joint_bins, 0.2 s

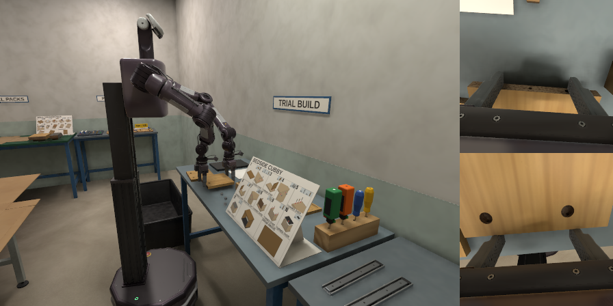R joints 57 1 -113 74 -60 -24 150, 313 39 35, -3 -1 -100, 24 -97 1, 90. L joints 70 8 -125 59 -47 -2 -19, 495 85 40, 4 1 -100, 23 -97 0, 90. Torso joints 925. Base. Camera 255 -1317 556, 16 96 -24, 99 -17 0

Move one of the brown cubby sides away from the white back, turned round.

128 128 128 129 128 128 128 209 128 128 128 128 128 128 128 209 128 128 128 128
